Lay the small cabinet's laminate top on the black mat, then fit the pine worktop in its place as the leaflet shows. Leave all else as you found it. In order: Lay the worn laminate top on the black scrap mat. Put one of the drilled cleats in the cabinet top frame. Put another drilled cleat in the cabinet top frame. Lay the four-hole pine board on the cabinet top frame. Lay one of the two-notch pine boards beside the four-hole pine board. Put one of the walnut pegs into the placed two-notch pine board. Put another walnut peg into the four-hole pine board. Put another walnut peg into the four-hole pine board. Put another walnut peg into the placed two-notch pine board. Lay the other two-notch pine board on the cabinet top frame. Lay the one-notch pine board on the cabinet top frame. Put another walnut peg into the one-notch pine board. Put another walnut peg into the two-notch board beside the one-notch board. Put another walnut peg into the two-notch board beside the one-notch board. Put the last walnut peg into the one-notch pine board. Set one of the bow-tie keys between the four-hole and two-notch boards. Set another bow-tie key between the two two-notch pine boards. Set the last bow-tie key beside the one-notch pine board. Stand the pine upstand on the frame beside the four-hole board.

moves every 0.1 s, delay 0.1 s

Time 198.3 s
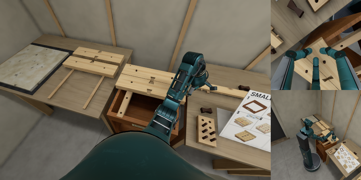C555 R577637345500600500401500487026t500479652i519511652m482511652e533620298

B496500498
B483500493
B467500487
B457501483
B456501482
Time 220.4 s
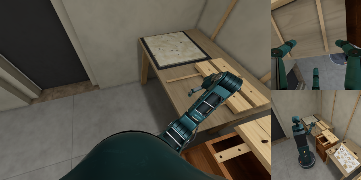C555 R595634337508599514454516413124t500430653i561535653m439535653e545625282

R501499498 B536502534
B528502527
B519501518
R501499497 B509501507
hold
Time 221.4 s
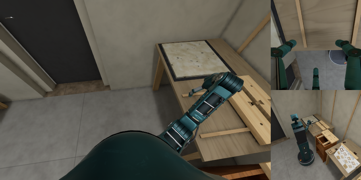C555 R596634337508599514454516413124t500430653i561535653m439535653e545625282

hold
hold
hold
B500500500
B502500498
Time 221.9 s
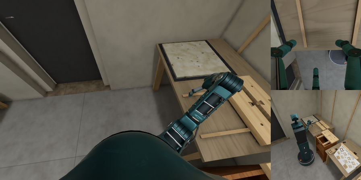C555 R596634337508599514454516413124t500430653i561535653m439535653e545625282

B507500493
B515500485
B523499476
B530499467
R501501502 B537498460
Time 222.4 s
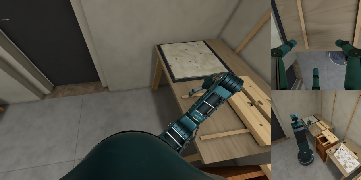C555 R596634337508599514454516413124t500430653i561535653m439535653e546625283

B543498455
B549497450
B554497445
R501501501 B559496442
B563496439
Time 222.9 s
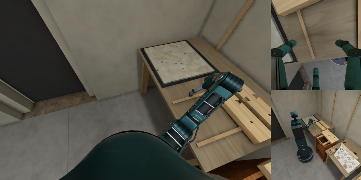C555 R596634337508599514454516413124t500430653i561535653m439535653e546624283

R501501500 B566495436
B568495434
B571494434
B572494434
B572495435
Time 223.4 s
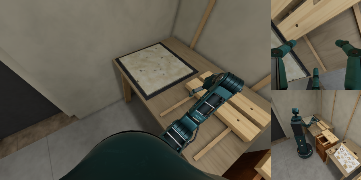C555 R596634337508599514454516413124t500430653i561535653m439535653e546625282

B570495437
B569495437
B567495439
B564496443
B560496446
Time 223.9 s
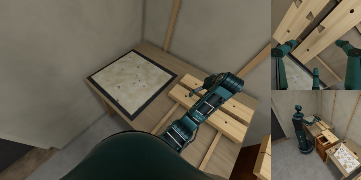C555 R596634337508599514454516413124t500430653i561535653m439535653e546625282

B555496450
B549497455
B544497461
R500499499 B538498466
B532498473
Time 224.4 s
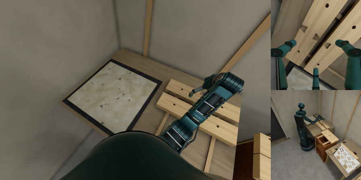C555 R596634336508599514454516413124t500430653i561535653m439535653e546624281

B524498480
R499499499 B517499488
B510499495
hold
hold
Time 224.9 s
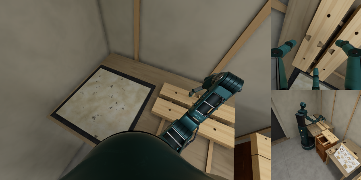C555 R596634337508599514454516413124t500430653i561535653m439535653e545624281

hold
hold
hold
hold
hold
